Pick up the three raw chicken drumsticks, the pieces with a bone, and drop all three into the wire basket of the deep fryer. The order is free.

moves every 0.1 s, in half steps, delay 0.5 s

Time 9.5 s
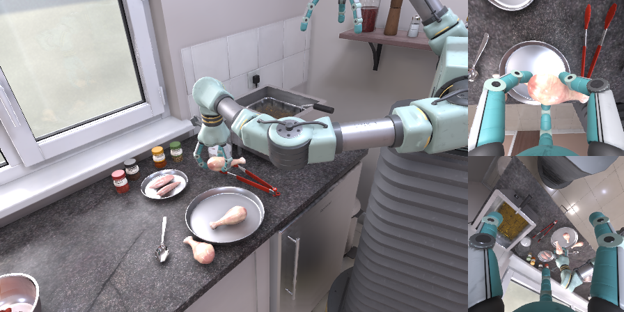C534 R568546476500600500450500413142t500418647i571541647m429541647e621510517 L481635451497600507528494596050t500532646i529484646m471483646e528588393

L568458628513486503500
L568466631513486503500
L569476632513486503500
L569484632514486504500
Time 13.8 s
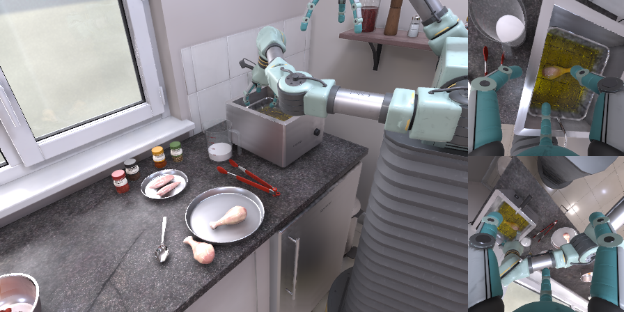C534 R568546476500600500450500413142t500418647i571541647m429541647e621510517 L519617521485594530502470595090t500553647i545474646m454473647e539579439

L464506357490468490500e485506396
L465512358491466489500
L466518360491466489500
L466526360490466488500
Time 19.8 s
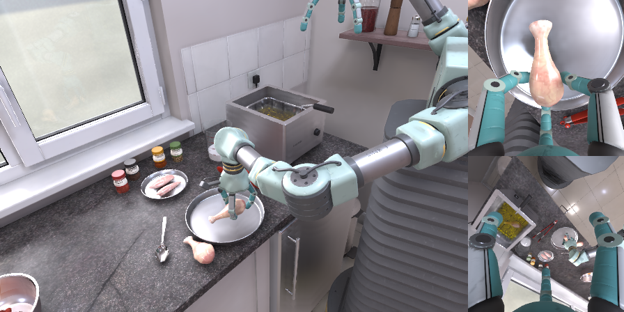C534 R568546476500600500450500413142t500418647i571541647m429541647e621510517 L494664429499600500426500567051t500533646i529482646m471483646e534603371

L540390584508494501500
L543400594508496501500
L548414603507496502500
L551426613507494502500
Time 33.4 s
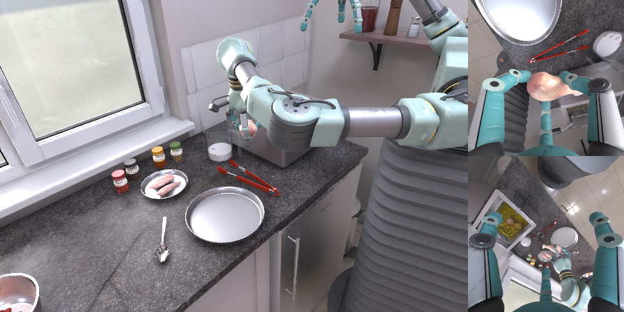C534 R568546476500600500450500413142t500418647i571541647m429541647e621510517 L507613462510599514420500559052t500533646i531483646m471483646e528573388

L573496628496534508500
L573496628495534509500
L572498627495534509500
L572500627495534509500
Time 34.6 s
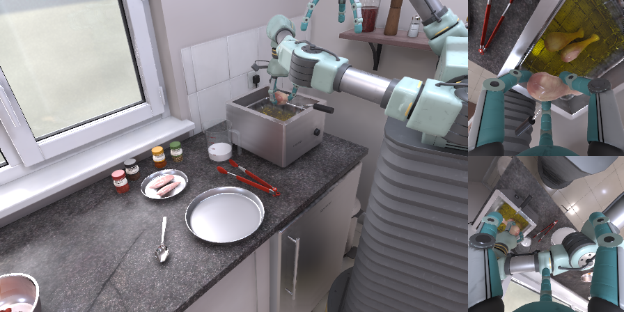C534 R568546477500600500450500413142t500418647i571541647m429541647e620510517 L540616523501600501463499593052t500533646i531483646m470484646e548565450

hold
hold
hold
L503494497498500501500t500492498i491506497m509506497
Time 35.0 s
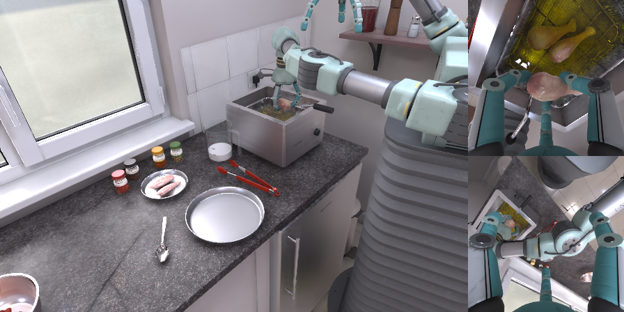C534 R568546477500600500450500413142t500418647i571541647m429541647e620510517 L543627530500600501465499594052t500533646i531483646m470484646e555572459

L503490497t500497499i497502499m503502499
L503478497t500501500i501500500m499500500
L503462495t500502500i502499500m498499500
L501438492t500503500i503499500m497499500
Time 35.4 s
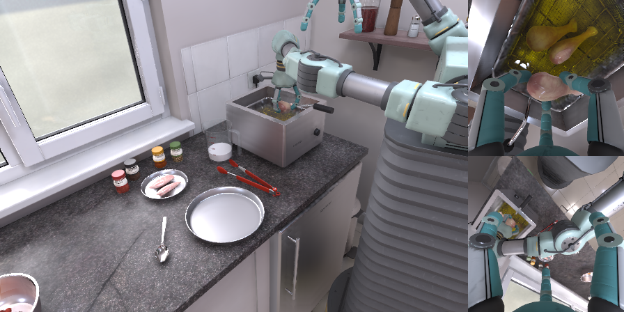C534 R568546476500600500450500413142t500418647i571541647m429541647e620510517 L543629530500600501465499594052t500533646i531483646m470484646e555574459

L496416483t500506500i505497500m495497500e503458497
L481408461t500514500i512493500m488493500
L468412436t500520500i517490500m483489500
L454434411i513492500
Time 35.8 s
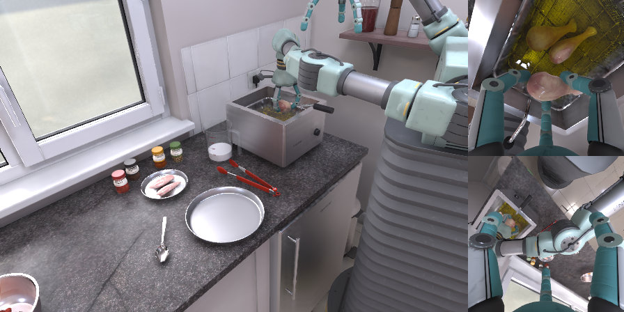C534 R568546477500600500450500413142t500418647i571541647m429541647e620510517 L543628530500600501465499594055t500535646i532482646m469483646e556573460

L443456395
L438474386i502498500e428496396
L438482383
L443486389
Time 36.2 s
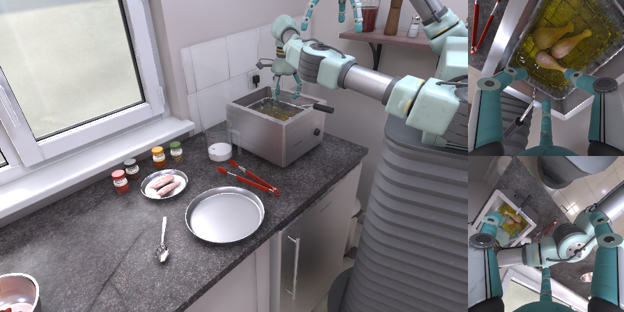C534 R568546477500600500450500413142t500418647i571541647m429541647e620510517 L542615527499600501465499594075t500546647i540478646m461478647e555566458

L448488401
L460490422
L470492442
L484494464
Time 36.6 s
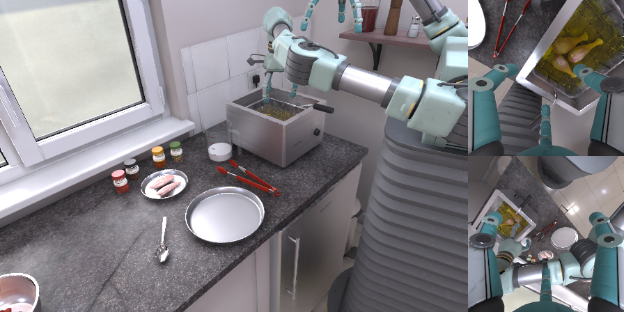C534 R568546476500600500450500413142t500418647i571541647m429541647e620510517 L532608511499600501465499594099t500558646i550471646m450471646e544561444

hold
hold
hold
hold
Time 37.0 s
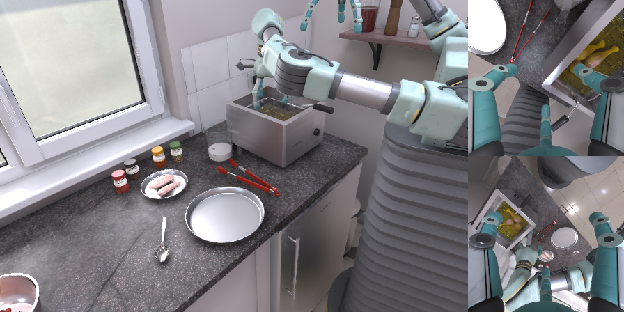C534 R568546476500600500450500413142t500418647i571541647m429541647e620510517 L524607496499600501465499594099t500558646i550471646m450471646e536561428

hold
hold
L504498502
L505498503
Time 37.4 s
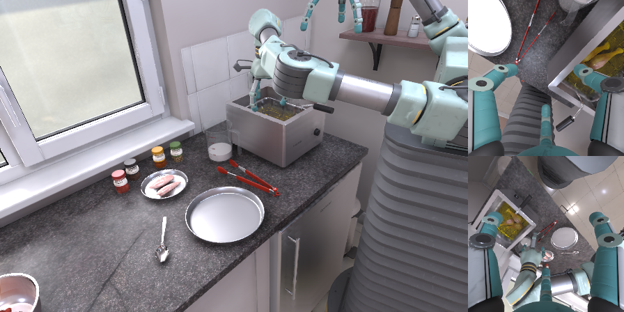C534 R568546476500600500450500413142t500418647i571541647m429541647e620510517 L522607493500600501465499594099t500558646i550471646m450471646e535561424

hold
hold
hold
hold
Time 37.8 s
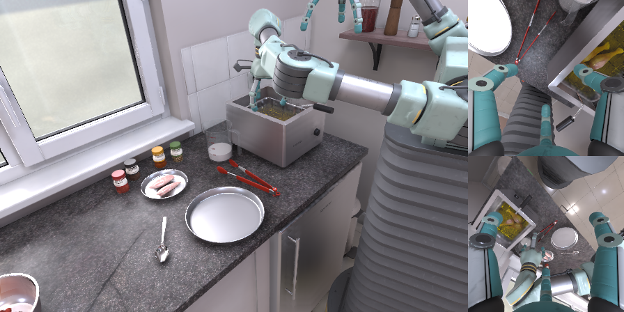C534 R568546476500600500450500413142t500418647i571541647m429541647e620510517 L522606493500600501465499594099t500558646i550471646m450471646e535560424

hold
hold
hold
hold
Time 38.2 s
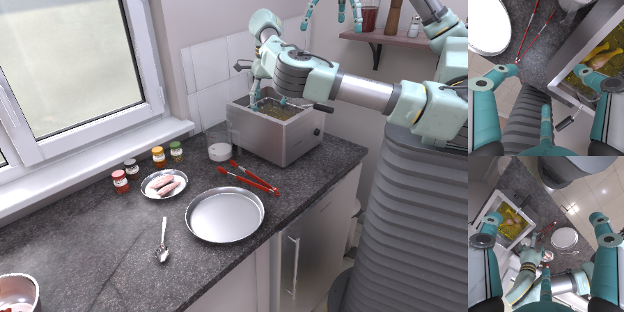C534 R568546476500600500450500413142t500418647i571541647m429541647e620510517 L522607493500600501465499594099t500558646i550471646m450471646e535560424

hold
hold
hold
hold
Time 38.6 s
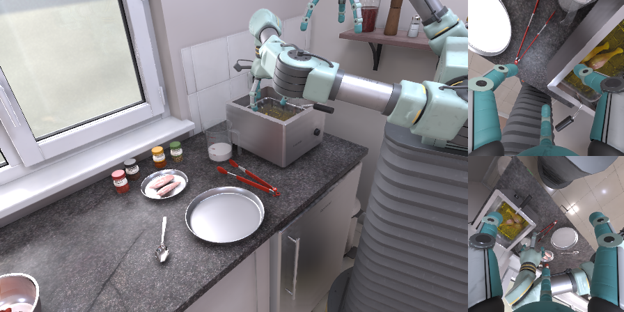C534 R568546476500600500450500413142t500418647i571541647m429541647e620510517 L522607493500600501465499594099t500558646i550471646m450471646e535561424

hold
hold
hold
hold
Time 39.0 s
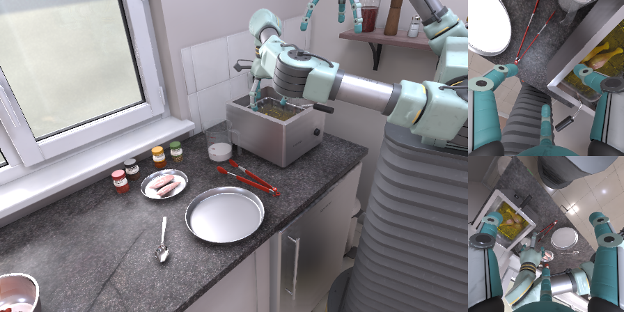C534 R568546476500600500450500413142t500418647i571541647m429541647e620510517 L522607493500600501465499594099t500558646i550471646m450471646e535561424

hold
hold
hold
hold
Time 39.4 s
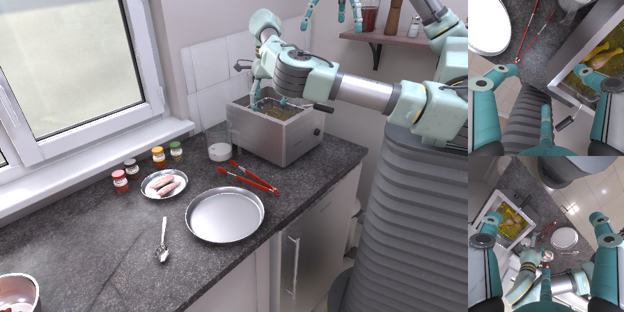C534 R568546476500600500450500413142t500418647i571541647m429541647e620510517 L522607493500600501465499594099t500558646i550471646m450471646e535561424

done
